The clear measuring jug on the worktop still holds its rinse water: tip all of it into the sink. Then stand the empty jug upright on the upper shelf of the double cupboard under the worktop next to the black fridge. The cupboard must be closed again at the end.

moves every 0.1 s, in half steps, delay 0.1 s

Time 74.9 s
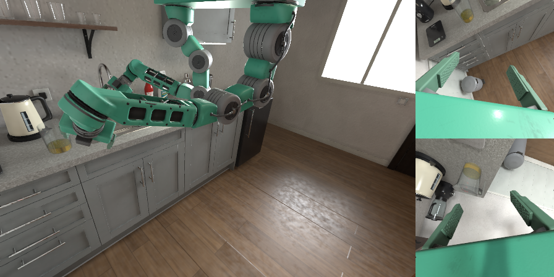C529 R371592490445565447584540462104e495573507 L414578378454568557589540523104e514552401

hold
L506502495500498500500
L515504489502494499500
L534510477506486499500
L552516464508480498500
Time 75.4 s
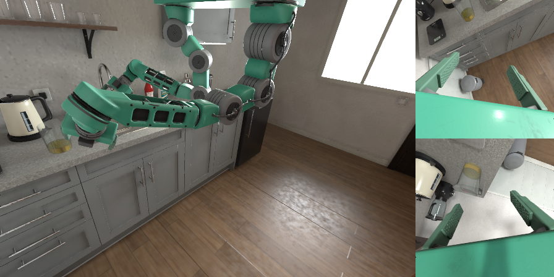C529 R370592490445565447584540462104e495573507 L416579376452568556588540526104e516553402

L569522454511474499500
L578522445513468498500
L581526442514466498500
L584526438514466498500
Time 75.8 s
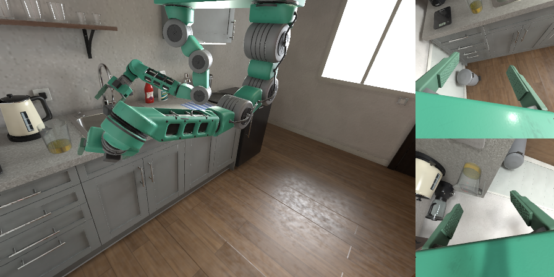C529 R371592490445565447584540462104e495573507 L431583366442564551581536547104e526557405

L584526440514466498500
L584526440514466498500
L584528440514468498500
L584526438512468497500
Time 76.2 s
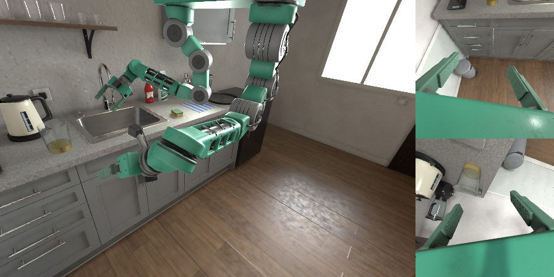C529 R371592490445565447584540462104e495573507 L449589353431560541567529569104e537561409

L585526437512466497500e529514515
L584526440513466498500e526514512
L586528439514466498500e521510508
L587526436514466498500e519504502
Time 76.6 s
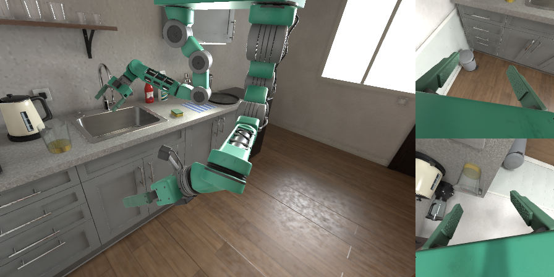C529 R371592490445565447584540462104e495574507 L467594341423557529548521585104e543564412

L585528437514466496500e518504500
L585528437512466497500
L585528437512466497500
L589528436513466498500
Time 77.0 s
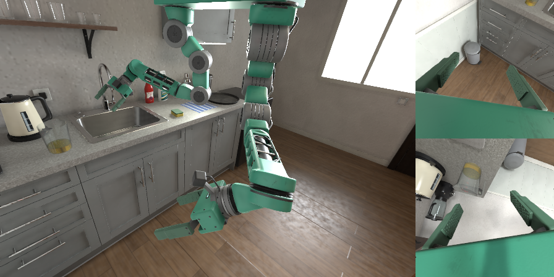C529 R371592490445565447584540462104e495574507 L486600328419557515526511596104e547564412

L584526440513468498500
L576524446512470497500
L557520457509476496500
L539514470505484497500
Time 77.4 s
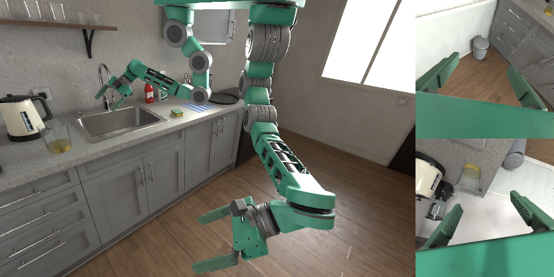C529 R371592490445565447584540462104e495574507 L503605316418557502503502600104e550564409

L522508485502492499500
hold
hold
hold
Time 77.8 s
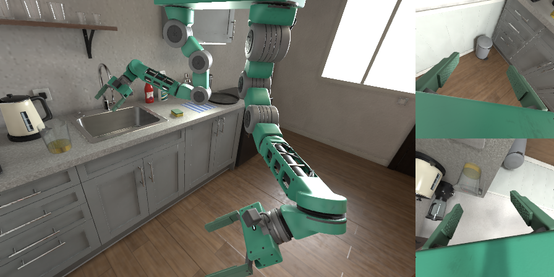C529 R371592490445565447584540462104e495574507 L507606313418557498498500600104e551564408

hold
hold
B501499495
B502498487
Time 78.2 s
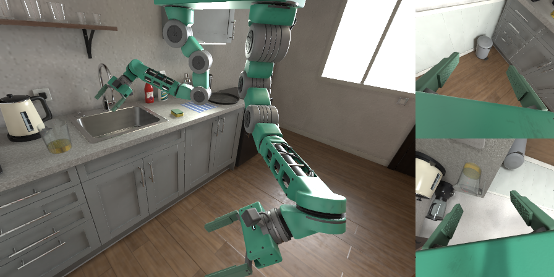C529 R371592490445565448584540462104e495574507 L507606313418557498498500600104e551564408

B504497478
B505496470
B506495462
B507493454
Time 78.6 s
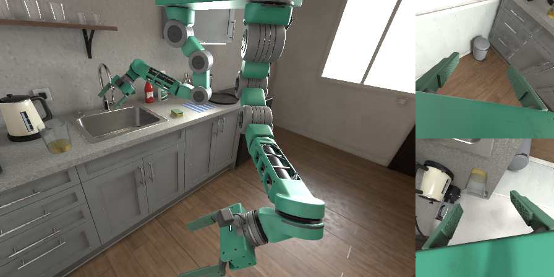C529 R370592500441565452581540456104e496574507 L492606313418557504506500600104e545564405

B509492447
B509491441
B510491435
L500500500 B511490430
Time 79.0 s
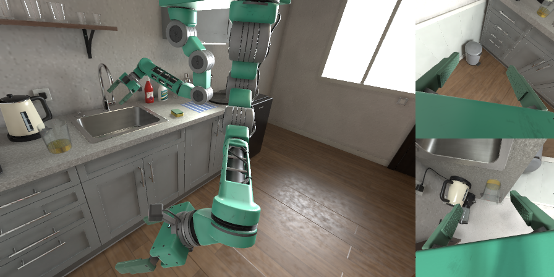C529 R372592523434565462572540443104e496574509 L461606318420557518523500597104e530564400

B512489427
B512488423
B512488421
B512488420
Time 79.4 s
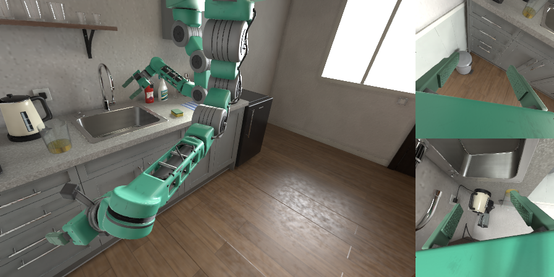C529 R380592552427565478557540428104e498574510 L419606333426557536544500590104e506564397

B513488419
B513488418
B512488420
B512489424
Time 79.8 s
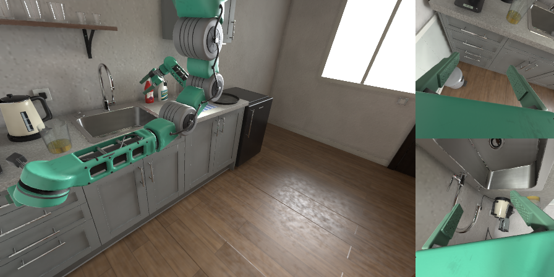C529 R396592581424565497538540416104e500574511 L380606358438557553565500576104e480564399

B512489426
B511489429
B510490435
B509492441
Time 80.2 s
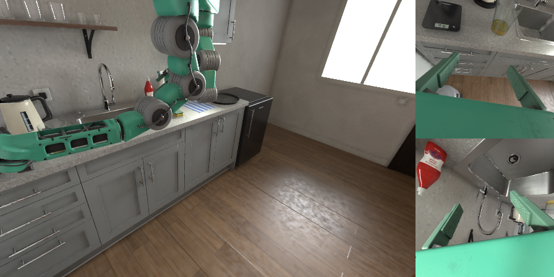C529 R416592603425565514518540410104e502574512 L351606390451557566580500560104e457564407

B508493448
B507493454
B507494461
B505496469
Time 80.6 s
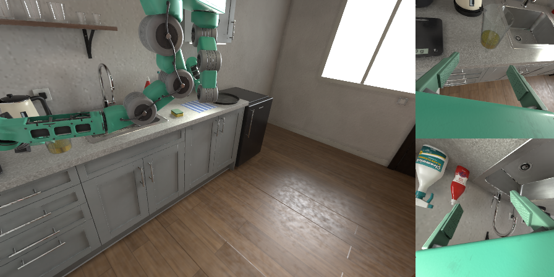C529 R433592616428565525504540408104e504574512 L336606414462557572588500547104e442564416

B504497477
B502498486
hold
hold
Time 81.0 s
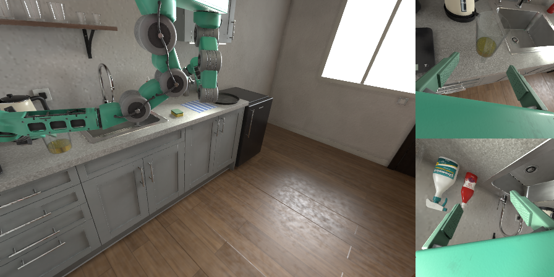C529 R440592620430565530498540408104e504574512 L330606425466557575591500541104e436564421

hold
hold
hold
L496510511500502500460
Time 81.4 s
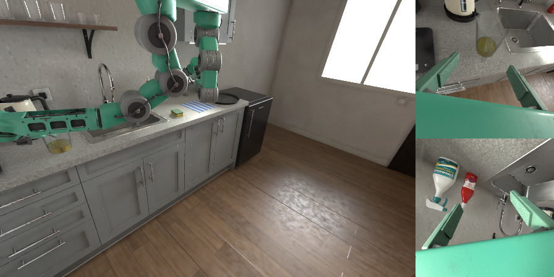C529 R440592620430565529499540408104e505574512 L331606424466557575591500541104e436564421

L491522524500502500460
L485540543500504500460
L482552555500506500500
L478556561500506500460
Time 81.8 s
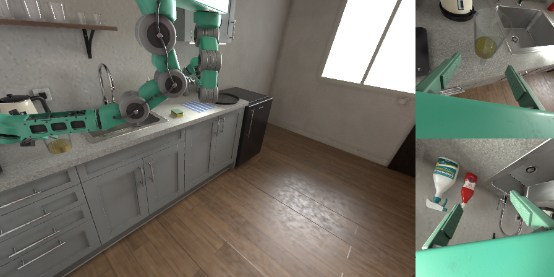C529 R440592620430565529499540408104e505574512 L328612431468557575592500539092e435565422

L479554559500506500462
L482546551500504500500
L485538543500502500500
L487530537
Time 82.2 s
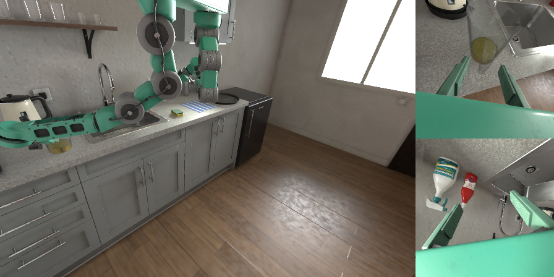C529 R440592620430565530499540408104e505574512 L324623442471557577594500535057e430567423

L488526535
L491518527
L495514518
L497506508
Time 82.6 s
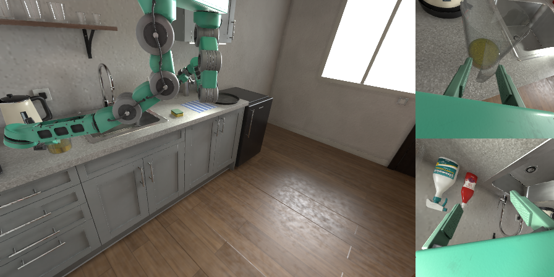C529 R440592620430565529499540408104e505574512 L322628449471557577594500535050e428568424

hold
hold
L500500500
hold
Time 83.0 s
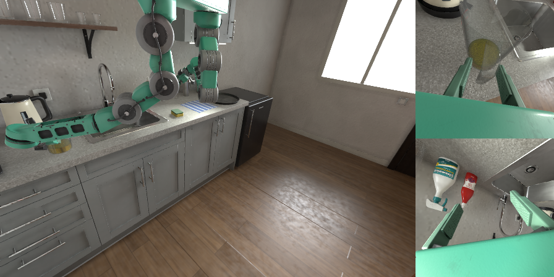C529 R440592620430565529499540408104e505574512 L322628449471557577594500535050e428568424

L500500500500500500460
L500500500500500500460
L500500500500500500460
hold
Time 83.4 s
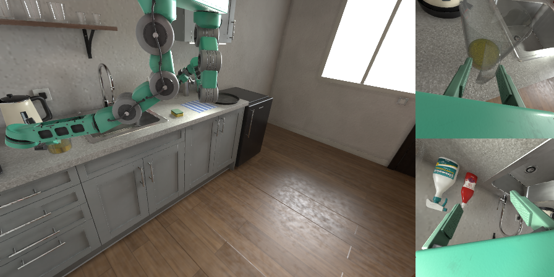C529 R440592620430565529499540408104e505574512 L321628449471557577594500535050e428568424

hold
L500500500500500500460
L500500500500500500461
hold
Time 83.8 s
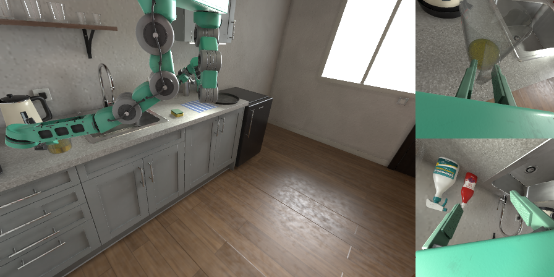C529 R440592620430565529499540408104e505574512 L321628450471557577594500535026e428568424

hold
hold
hold
hold
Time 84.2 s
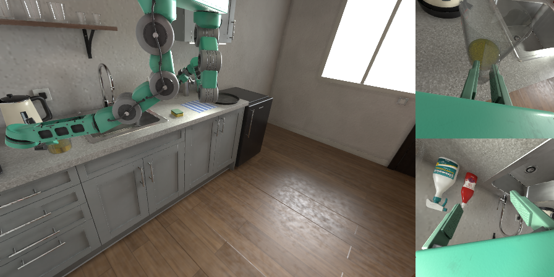C529 R440592620430565529499540408104e505574512 L321628450471557577594500535022e428568424

L504488503
L507474506
L510454513
L512440516
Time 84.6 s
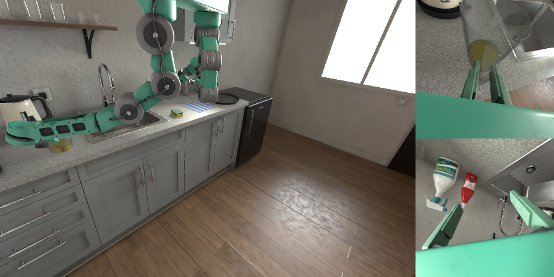C529 R440592620430565529499540408104e505574512 L323625450471558576594500535022e430568425

L511446515
L507464510
L503480505
hold
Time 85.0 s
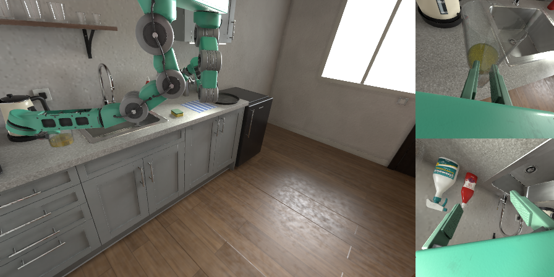C529 R440592620430565529499540408104e505574512 L325616453471558576594500535022e434567427

hold
hold
L497496504503504501500
L496494511503510501500
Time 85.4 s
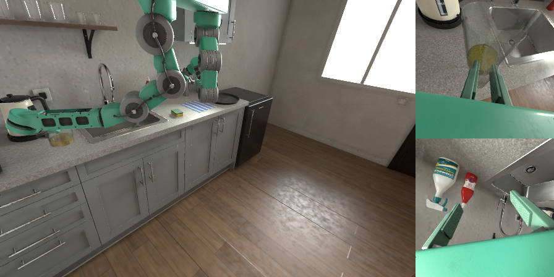C529 R440592620430565529499540408104e505574512 L325616453472558576594500535022e434567427

L493490519501518502500
L492486526498526501500
L490484531498532501500
L490484536498536501500
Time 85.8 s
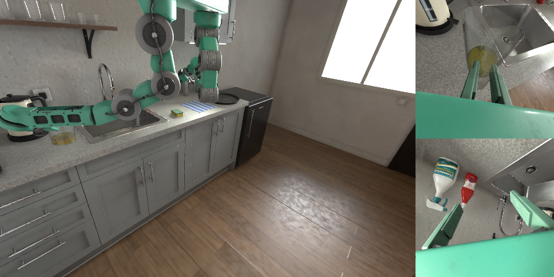C529 R440592620430565529499540408104e505574512 L324614458484559579598500520022e428565426

L491484537496536500500
L489484538492534502500
L490486540488534503500
L490488545486534504500
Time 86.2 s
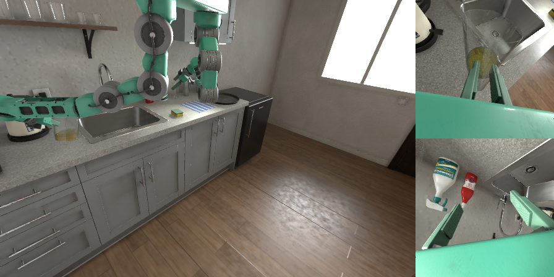C529 R440592620430565529499540408104e505574512 L322612465504563577600501494022e414559427

L488486545485534505500
L490486545483532506500
L490486545481532507500
L493488545481530507500
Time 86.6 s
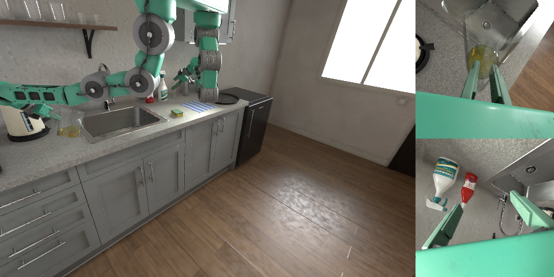C529 R440592620430565530498540408104e505574512 L320609475520573566595502470022e402551432

L495488549480528509500
L496490548479526512500
L499490549478526515500
L499488549478524515500
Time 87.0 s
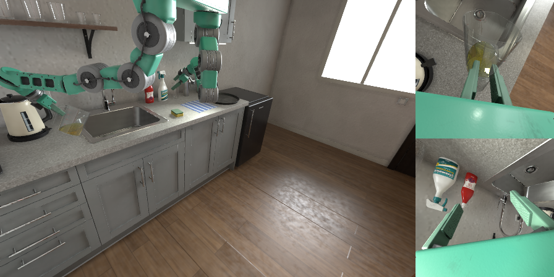C529 R440592620430565530499540408104e505574512 L319608485526584548587501450022e396545440

L499486549478522515500
L503490549476520516500
L512492548475518518500e521508543
L521494548476512520500e532520540
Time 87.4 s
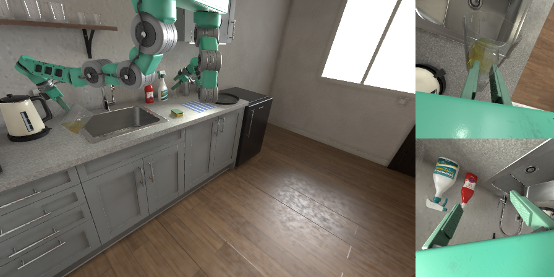C529 R440592620430565530498540408104e505574512 L319606495522594527577501437022e395543449

L526498545477506522500e541526536
Re500498500 L527498543475504523500e542526533
L526500536475502523500
L524502531477502522500
